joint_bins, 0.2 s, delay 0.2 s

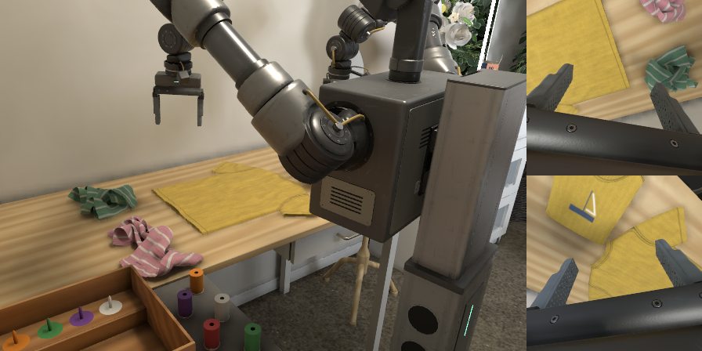R joints 142 42 -122 135 -68 28 141, 390 -285 1040, 4 -1 -100, -61 79 -3, 96. L joints 133 14 -128 90 -63 39 120, 570 169 1072, 6 -1 -100, 68 73 3, 96. Torso joints 665. Base. Camera -342 852 1392, 61 -69 -39, -74 -68 4

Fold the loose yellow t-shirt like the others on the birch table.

122 121 131 132 133 122 115 209 128 131 128 142 136 118 112 209 128 128 128 128
